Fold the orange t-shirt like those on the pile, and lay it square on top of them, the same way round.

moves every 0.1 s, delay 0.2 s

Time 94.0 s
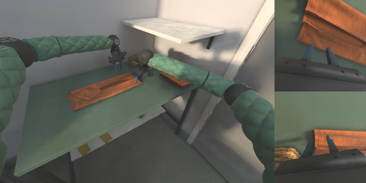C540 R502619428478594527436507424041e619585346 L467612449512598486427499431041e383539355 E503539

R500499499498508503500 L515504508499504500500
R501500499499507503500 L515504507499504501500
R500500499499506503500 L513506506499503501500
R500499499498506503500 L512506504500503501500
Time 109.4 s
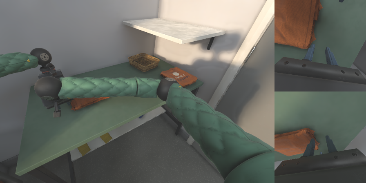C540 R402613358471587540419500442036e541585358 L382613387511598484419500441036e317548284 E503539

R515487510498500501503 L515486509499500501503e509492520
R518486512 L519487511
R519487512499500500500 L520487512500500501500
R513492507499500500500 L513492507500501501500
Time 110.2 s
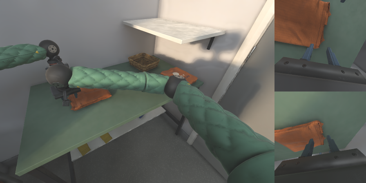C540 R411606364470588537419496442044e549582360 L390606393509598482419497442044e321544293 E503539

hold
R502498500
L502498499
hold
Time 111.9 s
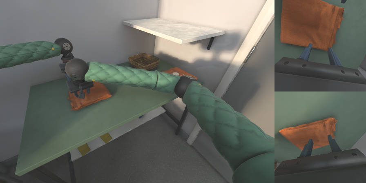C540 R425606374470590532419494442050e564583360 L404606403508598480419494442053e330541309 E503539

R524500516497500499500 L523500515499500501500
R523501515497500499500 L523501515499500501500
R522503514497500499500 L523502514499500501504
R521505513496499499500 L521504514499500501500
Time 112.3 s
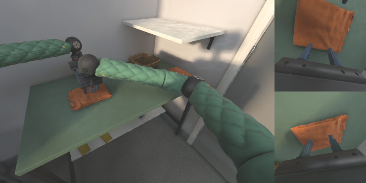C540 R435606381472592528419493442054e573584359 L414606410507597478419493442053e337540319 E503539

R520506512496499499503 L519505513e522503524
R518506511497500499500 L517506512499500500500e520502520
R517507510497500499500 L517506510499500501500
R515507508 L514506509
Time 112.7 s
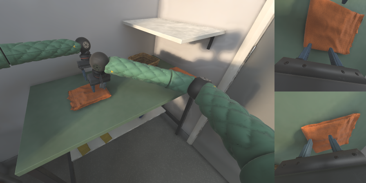C540 R444609387473594522419490442054e580585358 L423609417506597476419491442057e345541327 E503539

R513505508498500500504 L513505508
R511504506498500499500 L510505506499500500500
R508503504498500499500 L509504504
R505501502 L505501502
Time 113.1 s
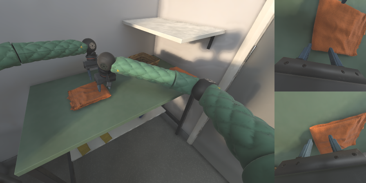C540 R450612392474595518419489442058e585586357 L429612421505597475419489442057e351541333 E503539

hold
hold
hold
hold
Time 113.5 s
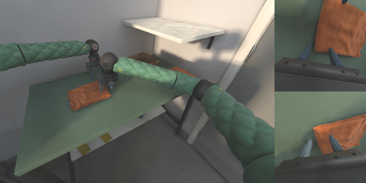C540 R452614393475595517419489442058e586587357 L431613423505596474419489442057e353541335 E503539

hold
R500499499
L500499499
hold
R500498499 L500498498
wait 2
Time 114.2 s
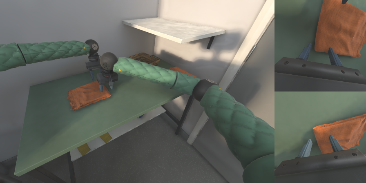C540 R452614393475595517419489442058e586587357 L431614423505596474419489442057e353542335 E503539

R501500499 L501500499
R501503499 L501503499
R501506498 L501506499
R500507498 L500507499500500501500
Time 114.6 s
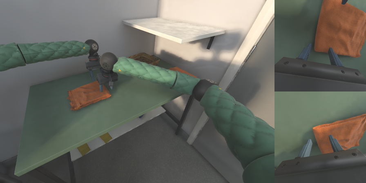C540 R452614393475595517419489442058e586587357 L431614422505596474419489442057e353542335 E503539

R500508499 L500508499
R501509499500500501497 L501509499
R501509498 L501509498
R501509498 L501509498
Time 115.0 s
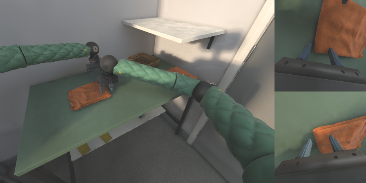C540 R452617393475595517419489442058e586589356 L431618423505596474419488442057e353543336 E503539

R500508499 L500508498
R500507499 L500507499
R501505499 L501505499
R501504499499500500495 L501504499500500501494
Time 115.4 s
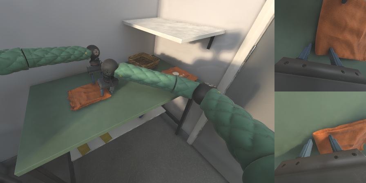C540 R452622393474595517419488442055e587591355 L431622422505596474419488442057e353545336 E503539

R500502498499500501500 L500502498
R499501498500500501495 L499500497499500501490
R498500498500500501500 L498500497
R498500497499500501496 L498500498499500501495
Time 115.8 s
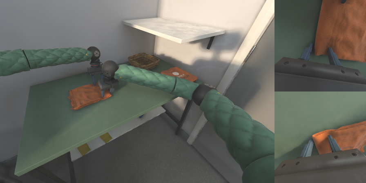C540 R451624393473595516419487443050e587593355 L430624422504596474419487442051e354546337 E503539

R498500497499500501500 L498500497
R498500497499500501495 L499500497499500501495
R498500497499500501500 L498500497499500502500e507501506
R498500497499500501495 L498500497499500502496e507500506
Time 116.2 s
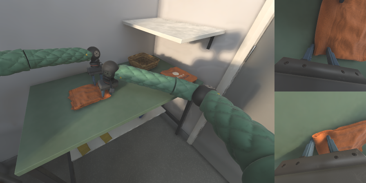C540 R450624392472595515419485443042e586594355 L429624422502596472420485442041e354546337 E503539

R498500497499500502500 L498500497499500501500
R498501497499500502495 L498500497499500501495
R498500497499500502500 L498500497499500502500
R498500497499500502496 L498500497498500503495
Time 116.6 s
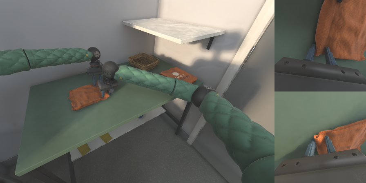C540 R449625392469594513420482443032e586595354 L428625421500596470420482443033e354545337 E503539

R498500497498500503500 L498500497498500503500
R499500497497500503495 L498500497498500503495
R499500497497499503500 L497500497497500504500
R498500497498500504491 L498500497497500504490
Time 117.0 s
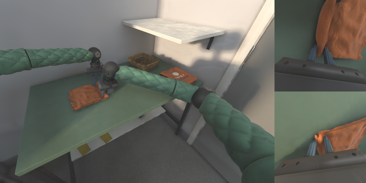C540 R448625391466593511420477444023e587597354 L427625420496595468421478443023e356545338 E503539

R499500497498500504491 L498500497498500504490
R499501498498500503494 L499500497498500503493
R500501498499500501494 L499501498499500501493
R500501498499500500495 L499501499500500500493
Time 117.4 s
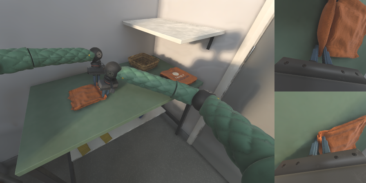C540 R447624390461592507422471444012e587600353 L426624420491593464422471444013e357544340 E503539

R500501498500500500495 L500501499500500500494
L500501498500500500495
R501501499 L500501498500500500495
hold
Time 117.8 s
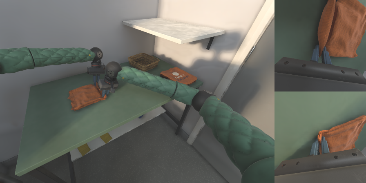C540 R447624390460591506422469445009e588601352 L426624420490592463422470445011e358544340 E503539

hold
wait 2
R500493498501500498500 L500493498502500499500
R499484497503500497500 L499484497503500497500
R499480497504500497500 L498480497503500496500
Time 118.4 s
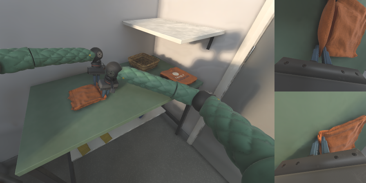C540 R447624390459591506423469445009e588601352 L426624420490592463423470445011e358544340 E503539

R499478497504500497500 L499478497503500496500
R500478497504501497500 L500477498503500496500
R500478498504501496500 L500478498503500496500e498495498
R500479498504500496500 L500479498503500496500
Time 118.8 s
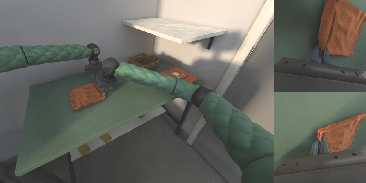C540 R447617389464592511421476443009e586595354 L426617418495594467421476443010e354542336 E503539

R500479498505500496500 L500479498503500496500
R500479498505500496500 L500478497504500495500
R501478497505500495500 L500477497504500494500
R501477497505499495500 L499477497504499494500
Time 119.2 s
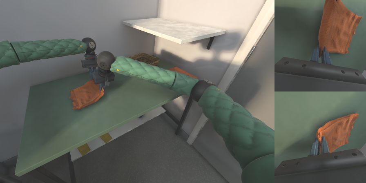C540 R446608389469593517420484443009e584587357 L425609418501596471420483442010e350539332 E503539

R501476498506498495500 L500476497504499494500
R502475498506498495500 L500475497504498494500
R502474497507498494500 L500475496505497493500e492498491
R502476497507497494500 L500476495505497493500
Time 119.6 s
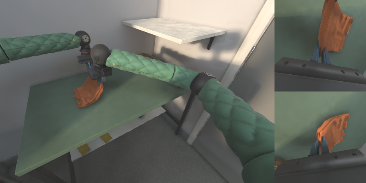C540 R446599388475594524420494441009e581577360 L425599417510597477419494441010e345538327 E503539

R503476497507497494500 L499476495505497493500
R504477498507497494500 L500477495505497493500
R504479498507496493500 L500478495506497492500
R503481498507496493500 L500480495506496492500
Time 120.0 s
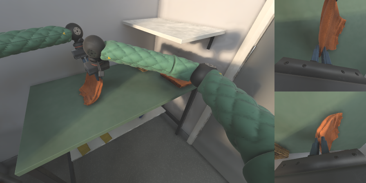C540 R447589388482593533422507438009e579567361 L424589416521597485422507438010e339536321 E503539

R504482498507496494500 L500482495506496492500
R504484498507496494500 L500485495506496493500
R505487498507495493500 L501487495506496493500
R506490499506494493500 L501489495506495493500
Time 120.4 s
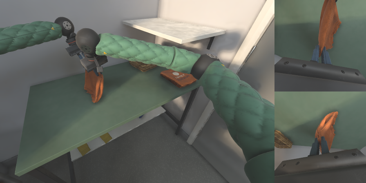C540 R448581387489590542427521435009e578557362 L424580414532594495427522435010e334537313 E503539

R507491500506494494500 L502491494505494493500
R505494500504496496500 L501494496503496496500
hold
hold
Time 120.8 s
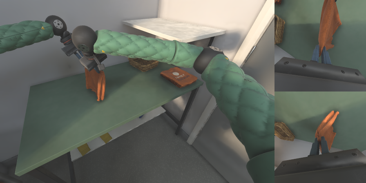C540 R451576388494587549436534432008e578549362 L424576412542591506436534432009e328539306 E503539

hold
R501498498
hold
hold
